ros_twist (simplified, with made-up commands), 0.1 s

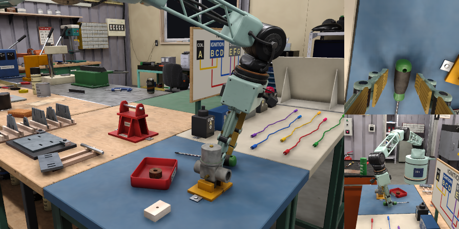R 960 -440 31, -5 27 -96, -98 -18 0, 62. Camera 273 -836 359, 73 63 -25, 65 -76 -1

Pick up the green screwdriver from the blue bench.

twist: {linear: {x: 0.000, y: -0.001, z: 0.007}, angular: {x: 0.02, y: 0.01, z: 0.00}}
gripper: {position: 0.022}
